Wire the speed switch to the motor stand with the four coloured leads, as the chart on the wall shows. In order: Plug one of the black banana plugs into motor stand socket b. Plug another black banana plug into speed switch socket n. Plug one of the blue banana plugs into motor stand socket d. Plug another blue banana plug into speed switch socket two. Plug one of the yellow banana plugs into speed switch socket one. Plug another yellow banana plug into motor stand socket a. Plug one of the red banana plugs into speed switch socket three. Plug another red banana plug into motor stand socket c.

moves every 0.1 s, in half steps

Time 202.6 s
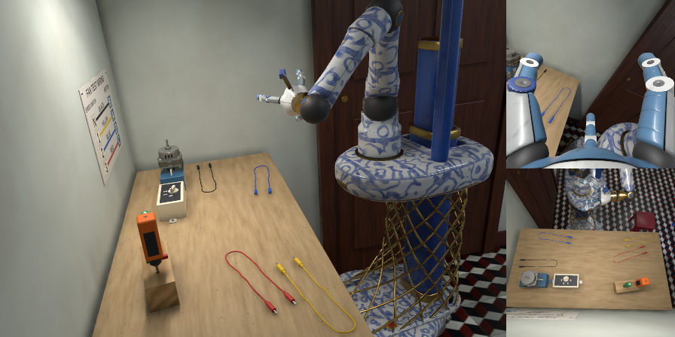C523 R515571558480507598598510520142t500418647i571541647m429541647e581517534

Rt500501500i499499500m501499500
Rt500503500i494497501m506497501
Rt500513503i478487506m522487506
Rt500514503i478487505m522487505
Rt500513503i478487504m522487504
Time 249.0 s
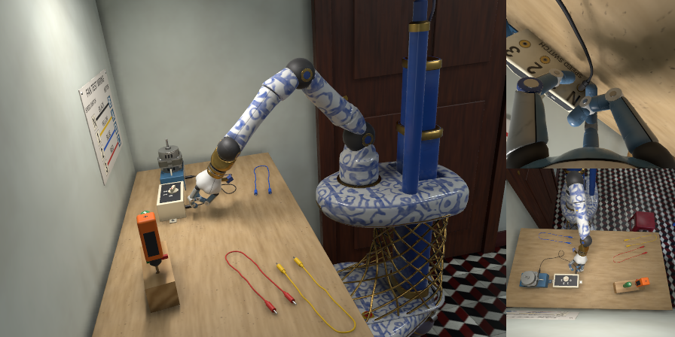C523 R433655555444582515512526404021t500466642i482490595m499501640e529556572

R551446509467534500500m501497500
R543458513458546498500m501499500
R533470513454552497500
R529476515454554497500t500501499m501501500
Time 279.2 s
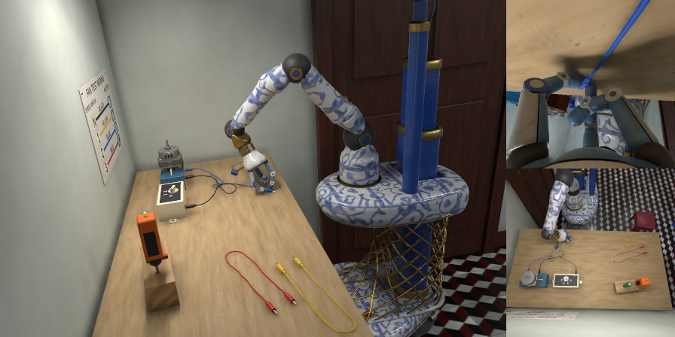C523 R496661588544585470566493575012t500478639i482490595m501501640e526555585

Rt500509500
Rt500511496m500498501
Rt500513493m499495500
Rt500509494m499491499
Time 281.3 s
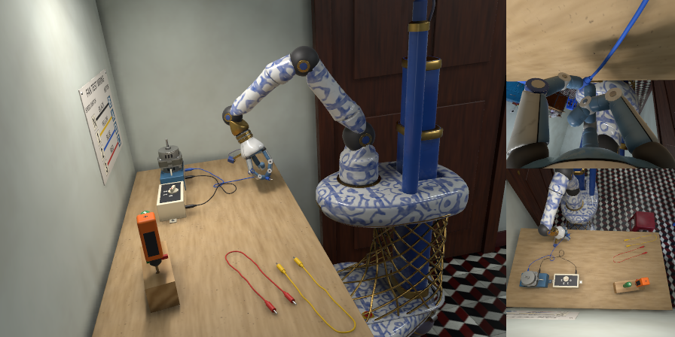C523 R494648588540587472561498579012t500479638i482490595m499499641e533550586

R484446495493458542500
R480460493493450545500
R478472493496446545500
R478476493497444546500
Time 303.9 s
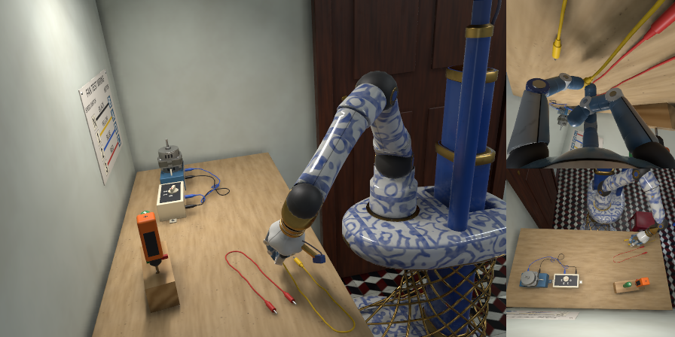C523 R496651464473585545409492460011t500480637i482490595m499500642e563556485

hold
hold
R497464510497496500500
R491426525493492500500
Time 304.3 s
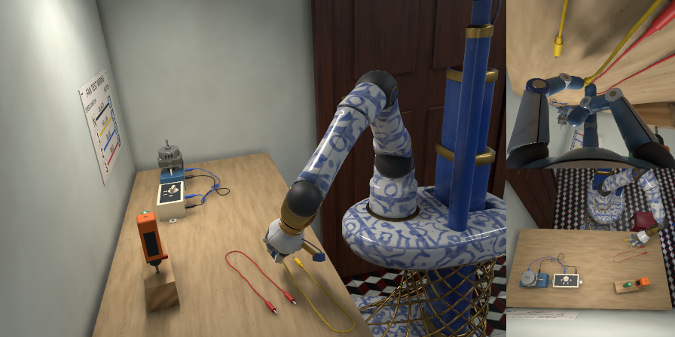C523 R495648465473585544409492459011t500480637i482490595m499500642e563555487

R480412555488482499500
R469422577485474496500
R461438596485466496500
R458452607487464497500
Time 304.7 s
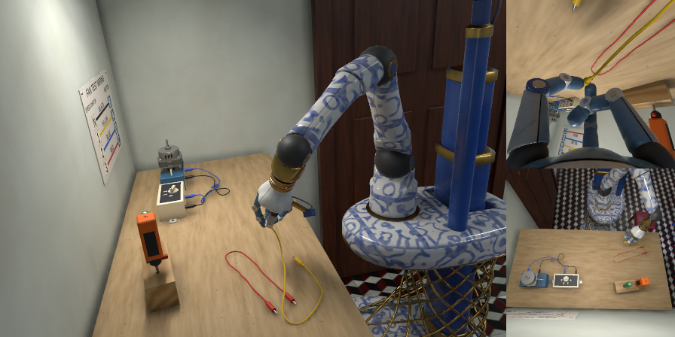C523 R490632479468590530417489445011t500480637i482490595m499500642e569543506

R456466613490462500500
R455476614494462501500
R455484614499462502500
R455488614500462503500
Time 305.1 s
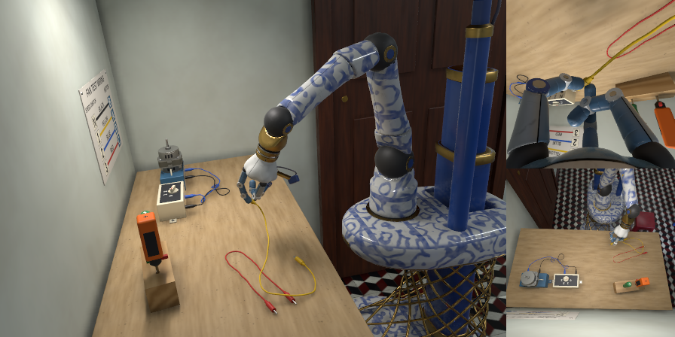C523 R480627502462591515435486425012t500481637i482490595m498500643e574538521

R455492614505464504500
R455496614508464503500t500498504m503505499
R454498613512464501500
R454498616516464502500t500498504
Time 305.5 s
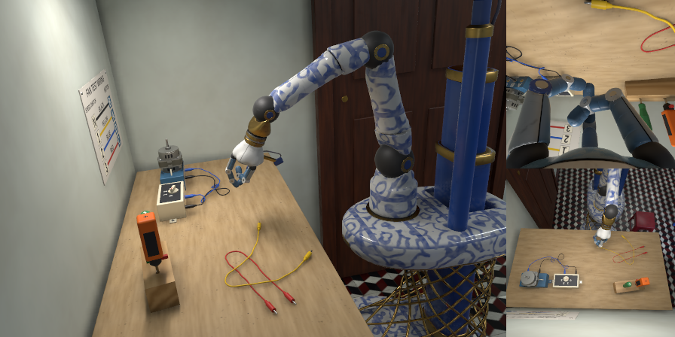C523 R471626526458590508458488410010t500483638i482490595m500498640e572538527

R455500611519466502500t500498502
R455502614519466502500
R455506611520466500500t500499501
R455510611523468500500
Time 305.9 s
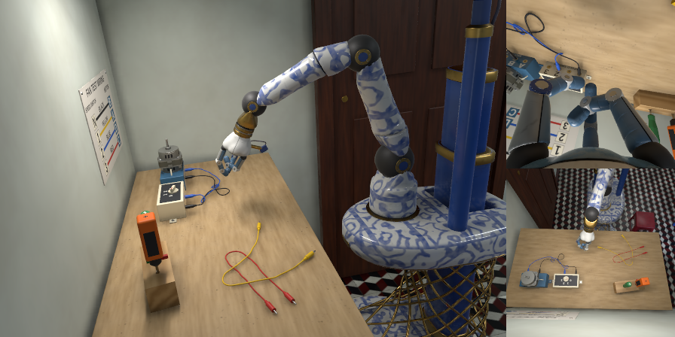C523 R461626550455589509481500402010t500481640i482490595m501500640e564541531

R455516611523468500500
R455524611523468500500e440526532
R454534609521468499500
R454548599520470500500
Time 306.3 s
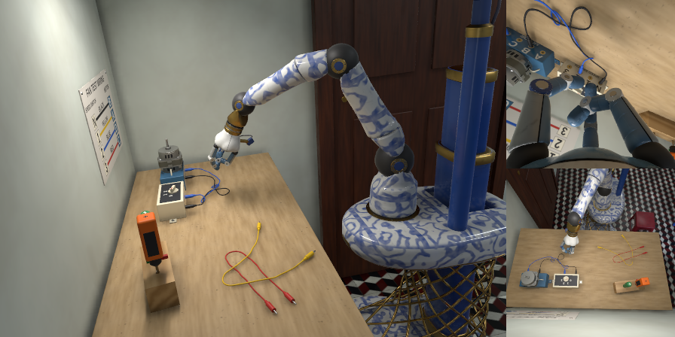C523 R452631573454588512504515401011t500481640i482490595m501500640e551546538

R453568580517470501500
R452584549514470501500
R453588492512476501500
R457580444506484502500
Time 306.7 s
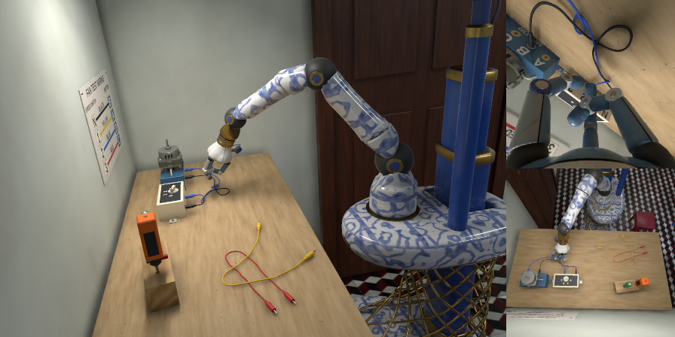C523 R442647584452587511523525406011t500481640i482490595m501500640e539556548

R468560417503492502500
R477544419502496501500
R486530433
R491520450
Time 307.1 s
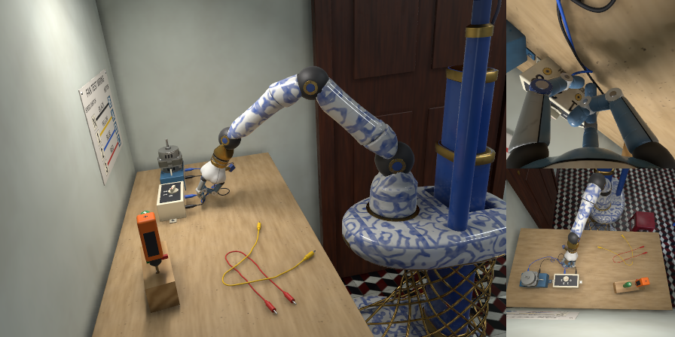C523 R436657568451587511527526407011t500481640i482490595m501500640e533560541

R495510474
hold
hold
hold
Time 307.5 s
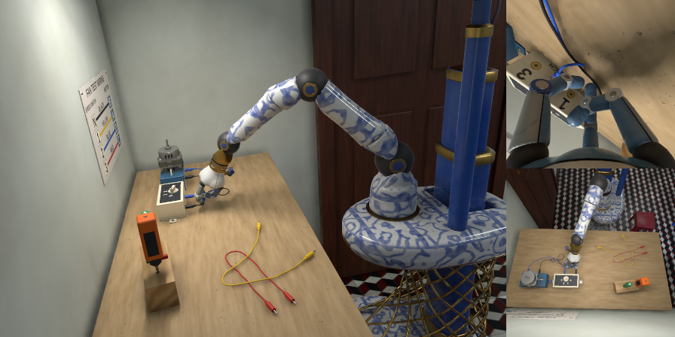C523 R436659565451587511527527407011t500481640i482490595m501500640e532560539

R528468494497506500500
R555440484494514501500
R567426468486532499500
R561436456476550499500e560458438
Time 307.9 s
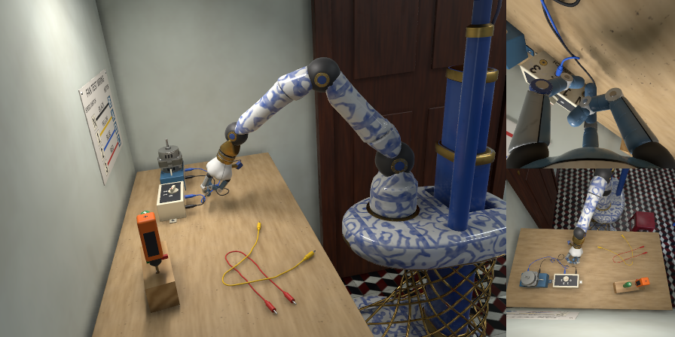C523 R445649562452587512516522404011t500481640i482490595m501500640e541552535

R555450449470560500500
R553466447468562503500
R549484449466564502500
R546492450469564501500
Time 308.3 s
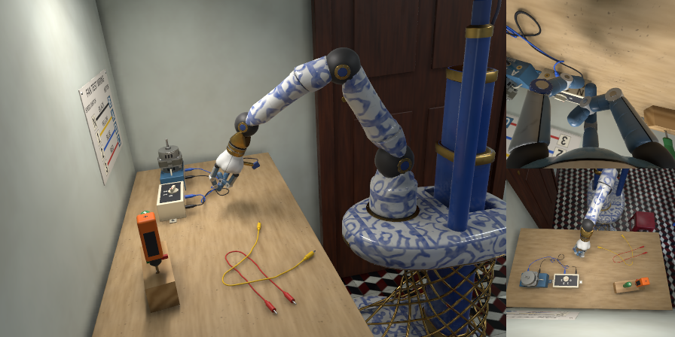C523 R456641551455588512473499404011t500481640i482490595m501500640e552546524

R546496447473564499500
R546498447478564499500
R545502449482566497500
R545504449489566494500
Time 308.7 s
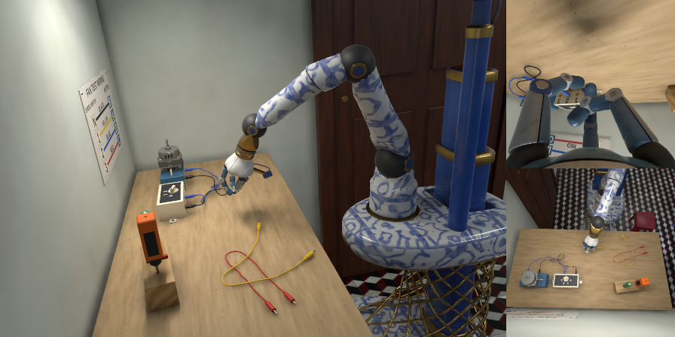C523 R465641541462591517433485428011t500481640i482490595m501500640e559544515

R542504449496564495500e516518417
R542506449504564495500
R539512452511564496500
R537518455516562495500
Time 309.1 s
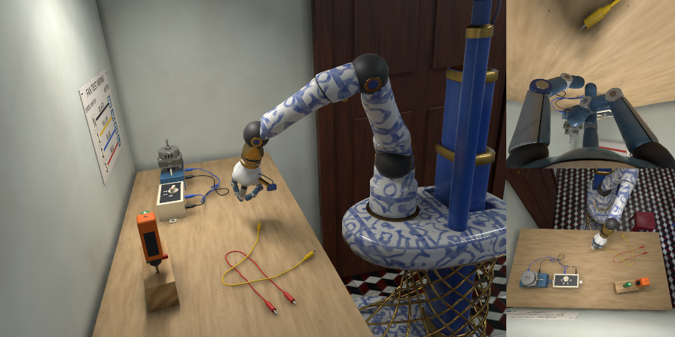C523 R474642531475591532407487465011t500481640i482490595m501500640e562549497

R532526459519554495500
R525534464521546496500
R518544476517532498500
R511548486511520499500
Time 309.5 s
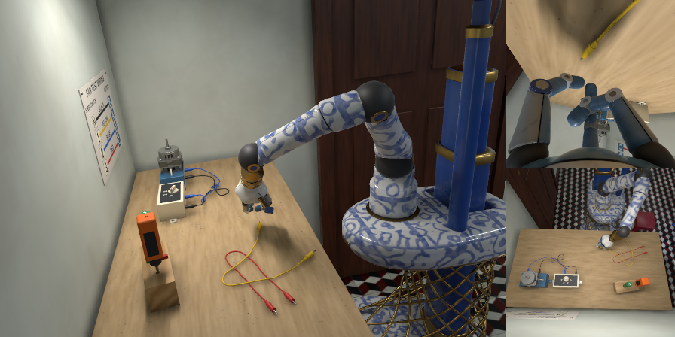C523 R480649524491586550400492496011t500481640i482490595m501500640e559562480

R506532495506510499500
hold
hold
hold
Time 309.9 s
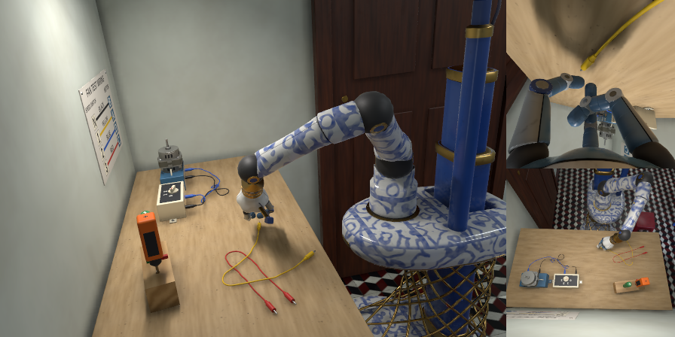C523 R481653523493585553400492500011t500481640i482490595m501500640e558566477

Rt500490501
Rt500486501
Rt500488501
hold
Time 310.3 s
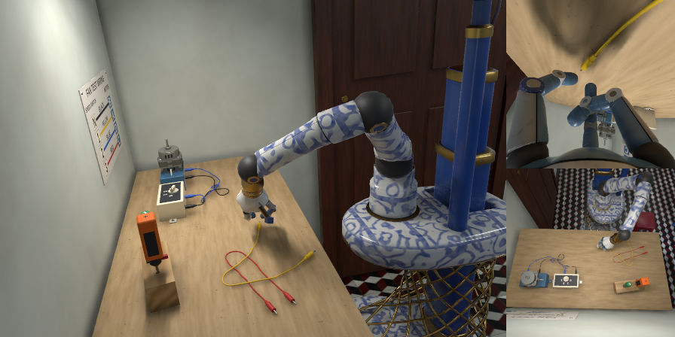C523 R481653523493585552400492500019t500469641i482490595m501500640e558566477

hold
hold
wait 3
R499516494500508500500
R499532489500514500500
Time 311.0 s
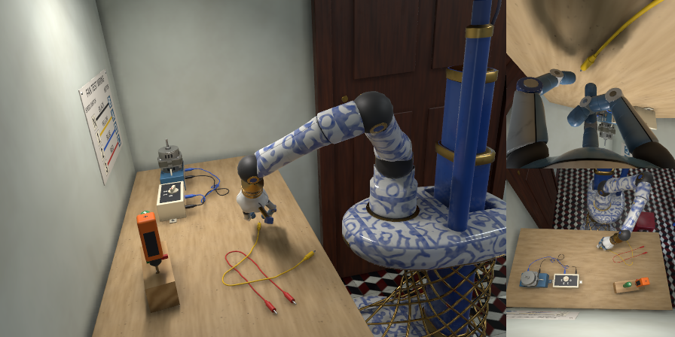C523 R481654523494585552400492502020t500467642i482490595m501500640e557567476

R497538490500512500500
R500534497
R500524500
R501516498
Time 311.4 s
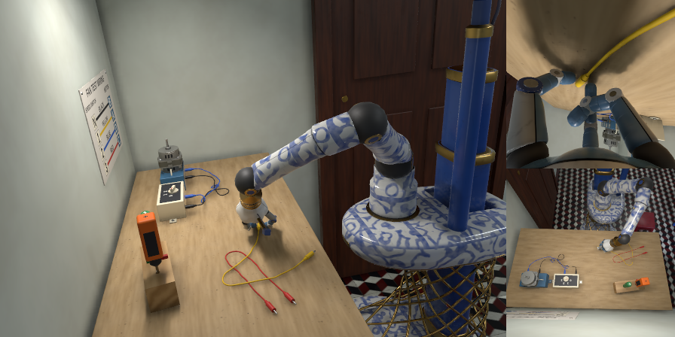C523 R481661522497585553401492507020t500467641i482490595m501500640e554571474

R501512498t500502498
R498510499499502502500t500502498
R497508498499502502500
hold
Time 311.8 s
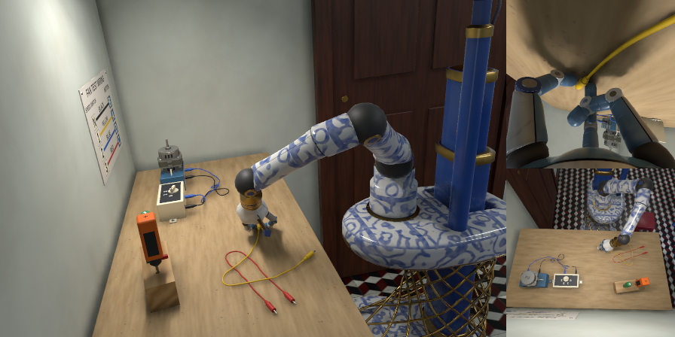C523 R481662522498585553401493508018t500470638i482490595m501500640e553571474

hold
R500500500m500500501
R500496500m501500501
hold
hold
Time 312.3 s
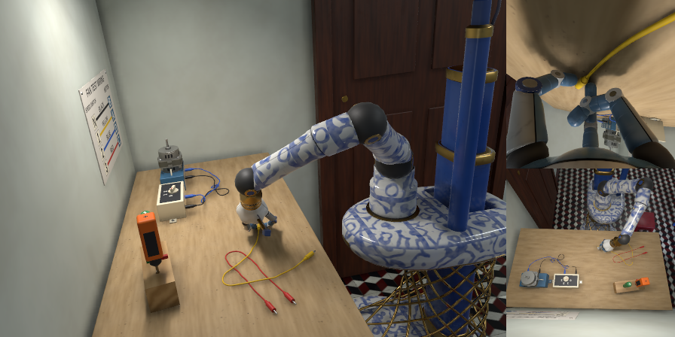C523 R481661522498585553401492508018t500470638i482490595m501500641e554571474

Rm500500499
hold
Rt500511499
Rt500514500
Rt500511501
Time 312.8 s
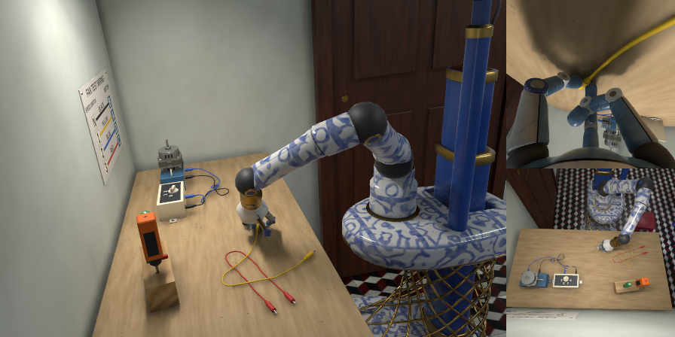C523 R481661522498585553401492508012t500479639i482490595m501501640e554571474

Rt500510499
Rt500513495m499496500
Rt500515491m499493499
Rt500513492m499489498
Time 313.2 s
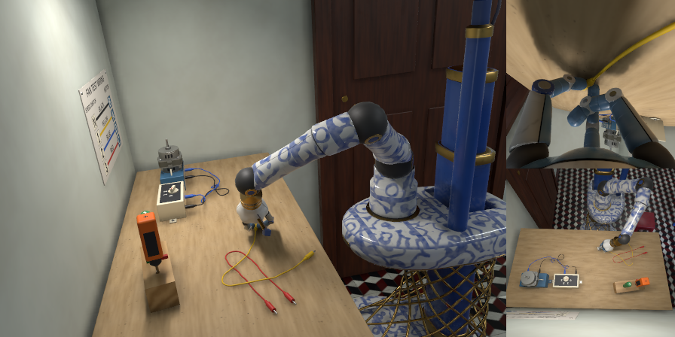C523 R481661522498585553401492508011t500485638i482490595m501505641e554571474

Rt500509493m499483496
Rt500507494m500482494
hold
hold
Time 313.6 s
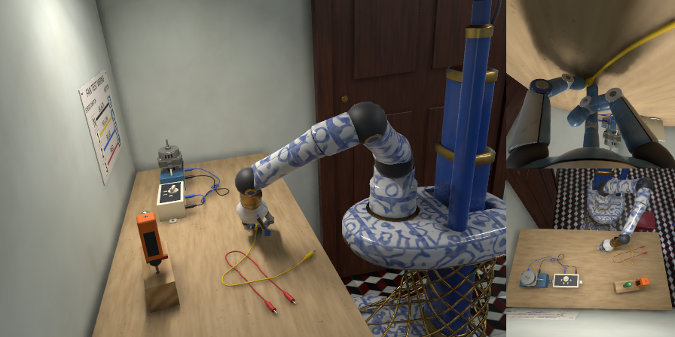C523 R481661522497585553401492508011t500483638i482490595m501503641e554571474

R500484500
R500466500e512490501
R500450497
R499446494
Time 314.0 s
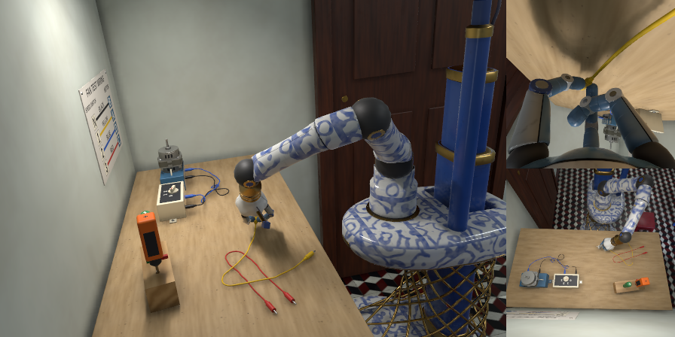C523 R481654521497585552401492508011t500482638i482490595m501502641e556569475

R498464496
hold
hold
hold
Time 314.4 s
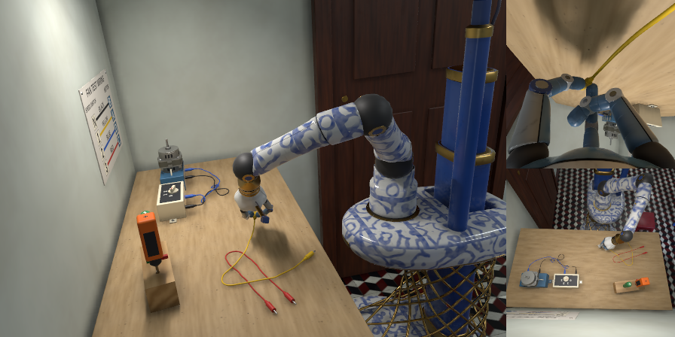C523 R481651521497585552401492508011t500482638i482490595m501502641e557567476

R496474512494492501500
R488450526489482501500
R482446544484470505500
R474454553481460505500
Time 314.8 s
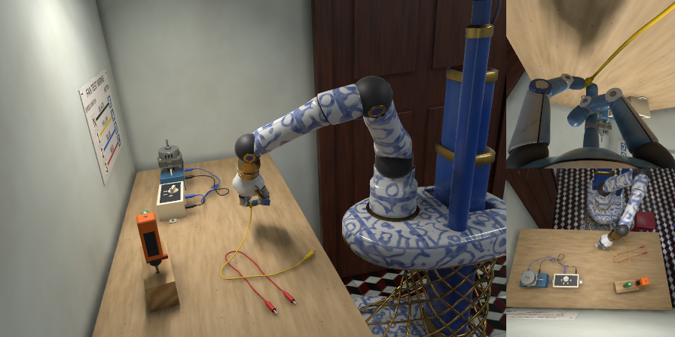C523 R478642527488589543401490493011t500482638i482490595m501502641e559558484

R472464562484456505500
R471474564486456505500
R468482564491454505500
R469486567494452505500
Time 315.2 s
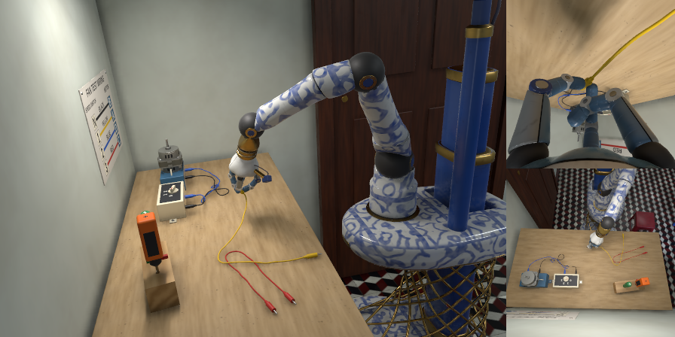C523 R471637540473592529409485462011t500482638i482490595m501502641e560548502

R466490567498452506500
R466494570502450507500
R465496572508450506500
R464498573510450503500
